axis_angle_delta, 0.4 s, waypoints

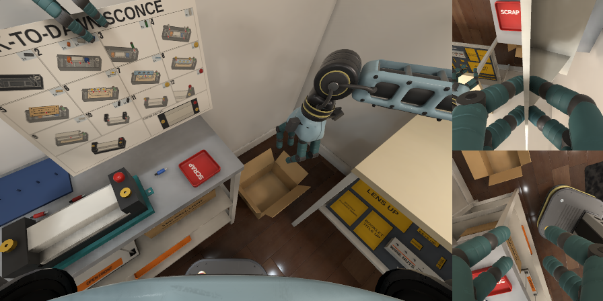R 413 -173 952, -4 10 -99, -94 -34 0, 34, tips 19 -25 131, 19 25 131, -19 25 131, -19 -25 130. L 496 239 1219, 16 -44 -88, 80 58 -15, 0, tips 19 5 130, 19 -7 130, -19 -7 130, -19 5 130. Base. Head 0 55. Camera 126 0 1364, 57 0 -82, 0 -100 0

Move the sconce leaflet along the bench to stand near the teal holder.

right position: 0.0 0.0 0.0; rotation: -0.74 0.66 0.11 0.1; gripper: 3.4; thumb: 0.0 0.0 0.0; index: 0.0 0.0 0.0; middle: 0.0 0.0 0.0; ring: 0.0 0.0 0.0
left position: 2.6 2.2 -13.5; rotation: -0.66 0.75 -0.02 1.5; gripper: 0.0; thumb: 0.0 -2.0 -1.2; index: 0.0 3.5 -2.6; middle: 0.0 3.6 -2.8; ring: 0.0 -3.4 -2.7
base: 0.0 0.0 0.0
